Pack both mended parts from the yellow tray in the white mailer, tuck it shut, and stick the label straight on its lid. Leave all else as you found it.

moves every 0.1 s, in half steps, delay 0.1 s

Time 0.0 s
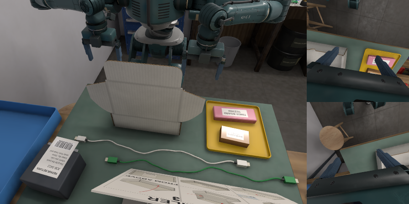C547 R447616417500600501597501478110e388570460 L537619394501600501597500478110e602573430

hold
B501502501
B502508502
B504517504
B506525506
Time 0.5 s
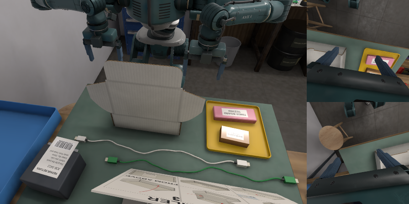C547 R451616415500600500598500478110e391570458 L541618393501600500598499478110e606573429

B507530508
B508532509
B508532509
B507528508
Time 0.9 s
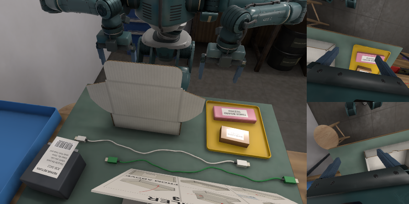C547 R466616408500600501598501481110e405570450 L556619388500600501598500481110e620573426

B506523506
B504517504
B502509502
hold
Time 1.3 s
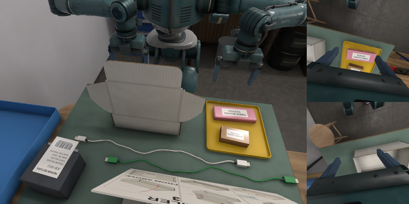C547 R474616404499600501598501482110e412570445 L565619385500600501598500482110e627573424

hold
hold
hold
hold
hold
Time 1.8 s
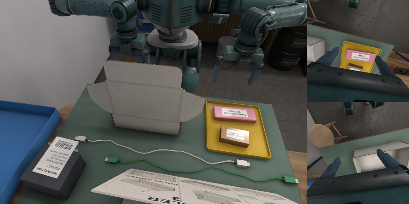C547 R474616404500600501598501482110e412570445 L565619385501600501598500482110e628573424

L519482479
L539464457
L554450443
L556450442
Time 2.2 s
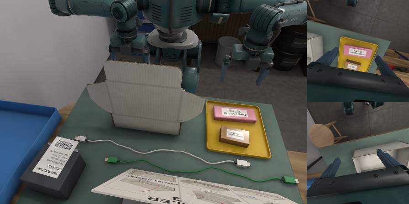C547 R474616404500600501598501482110e412570445 L572612378500600501598500482110e628572425

L547456449
L535468461
L519482479
hold
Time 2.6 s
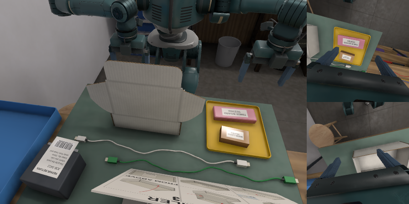C547 R474616404500600501598501482110e412570445 L579605369500600501598500482110e627570424

hold
hold
hold
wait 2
L502504498498504498500
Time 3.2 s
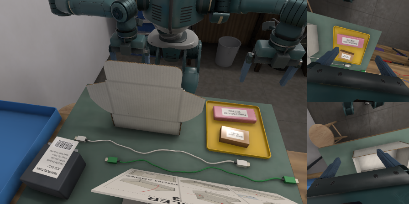C547 R474616404500600501598501482110e412570445 L579605369501600501598500482110e627570424

L502506496496510496500
L502508494494514492500
L502510492492518490500
L502512490488524486500
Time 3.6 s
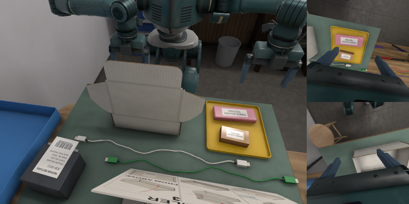C547 R474616404500600501598501482110e412570445 L580607368506600496596494473110e627570424

L502514488486530484500
L502514486487534482500
L502514484487538478500
L499514482485544474500
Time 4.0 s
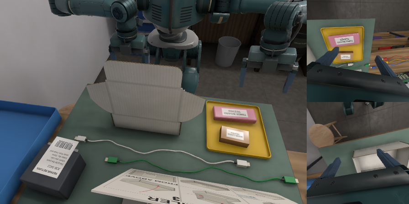C547 R474616404500600501598501482110e412570445 L580610365517597484585478452110e626571423

L497512480483550470500
L495510480483554468500
L491506478483560464500
L485504478483564460500
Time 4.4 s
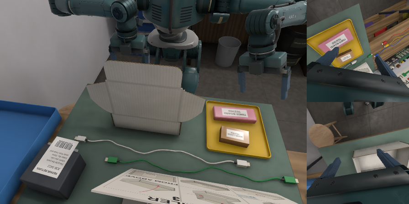C547 R474616404500600501598501482110e412570445 L579612361528589464552454428110e626571423

L477498477481568455500
L469494479479572451500
L461488479477574449500
L455484481475572449500
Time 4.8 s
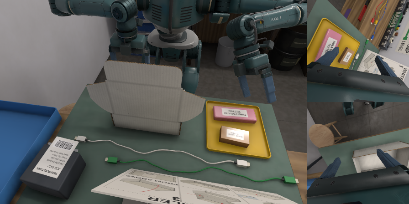C547 R474616404500600501598501482110e412570445 L573611356530571436493435424110e625571422

L446478482471570449500e502508500
L442472482467566451500e504512500
L440466482463562453500e508516502
L440458482459558459500
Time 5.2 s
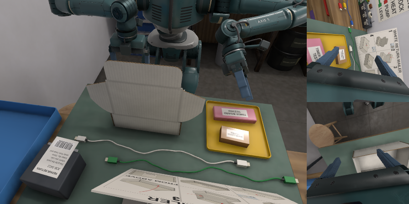C547 R474616404500600501598500482110e412570445 L561605352513545412438434458110e626573422

L440454482455554465500
L444448482453550471500
L450448485453546475500e520518515
L456450487453544475500e522522517
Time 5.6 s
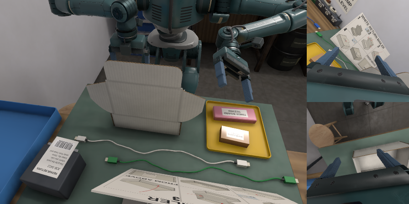C547 R474616404500600501598501482110e412570445 L550596349488518402418443500110e628575424

L458456491453544473500e520522517
L460464499457546471500
L456478507461548467500
L454492515467548461500
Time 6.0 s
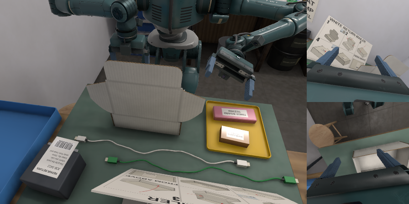C547 R474616404500600501598500482110e412570445 L540588348453491412417472548110e633579428

L451506521473548459500
L451514525479548457500
L455524527487544456500
L463530529491542454500
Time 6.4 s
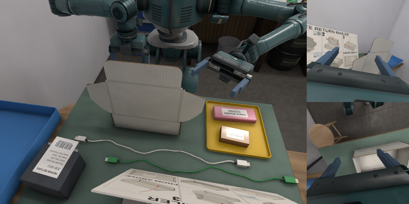C547 R474616404500600501598501482110e412570445 L530590353425498434434505575110e634580430

L469532531493540454500
L481534527497536454500
L491534526501534452500e490486492
L503538524503530452500
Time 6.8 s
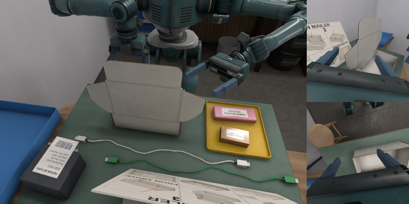C547 R474616404500600501598501482110e412570445 L526597359413524457462525589110e633577429

L515540520503526452500
L528536517503524452500e492486494
L538534513505520452500e494496494
L548536511507516454500e492492494
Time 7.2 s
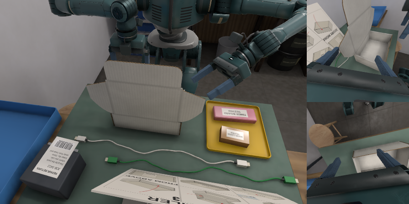C547 R474616404500600501598501482110e412570445 L531605362421555472488531594110e632575427

L554530510507514454500e492490494
L558522508507512454500e492490494
L562518506507508456500e492490494
L566514506509504458500e492486496
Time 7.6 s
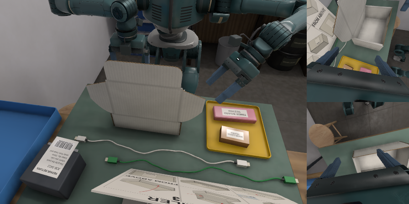C547 R474616404500600501598501482110e412570445 L543610364441579482506527596110e630573426

L568508506509504460500e494486498
L566502506509502462500e494488498
L564498506509500466500e494492496
L562494508509498468500e494492496
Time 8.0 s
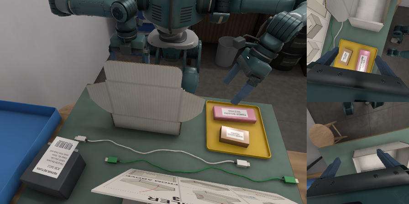C547 R474616404500600501598501482110e412570445 L557611365464593488514518597110e629571426

L560492508509498470500e494494496
L556490508509498472500
L550490507509498474500
L546488509509498478500
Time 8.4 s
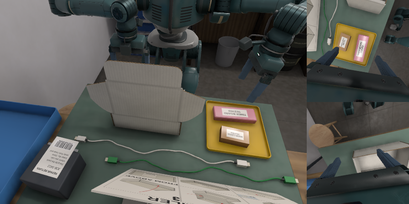C547 R474616404500600501598501482110e412570445 L569609367484598494515508598110e628569425

L540488509507496480500e496496498
L534488507506496484500e496500496
L526490507506498486500e496502496
L522492505504498490500
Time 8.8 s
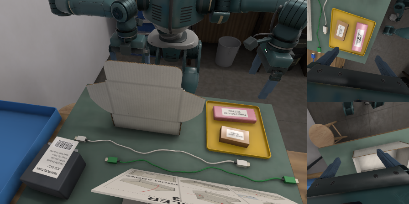C547 R474616404500600501598501482110e412570445 L577606368496600499514502599110e627569425

L518494505502498492500
L512494502502498494500
hold
hold
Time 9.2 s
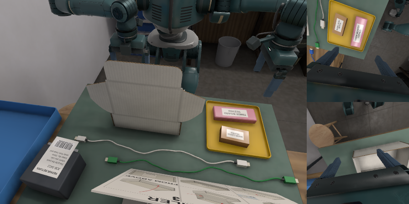C547 R474616404500600501598501482110e412570445 L579605369500600500512500599110e627568425

hold
hold
R478500493502514494489 L486524500500500500488
R458500487506528490478 L472550499500500500472
R446500482506536488500 L462570501
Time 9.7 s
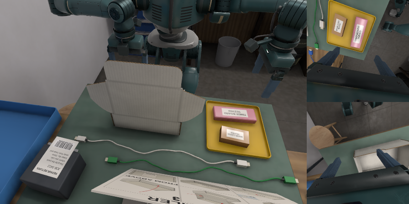C547 R470616403503600502596497473099e410571447 L577610369500600500512500599096e626570424

R448500483506536488477 L462576501498500500476
R448498483506534486500 L466580499
R448500483506534486484 L472574499
R448500483506534488500 L484562500
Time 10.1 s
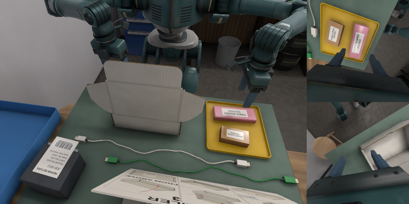C547 R460616399512599505587491452072e405573451 L570624369500600500512500599072e625574421

R450500483506536488487 L494548500
R450498483506536488500 L498526500
R453498481506534488489
R455496479506534488500 L500500500
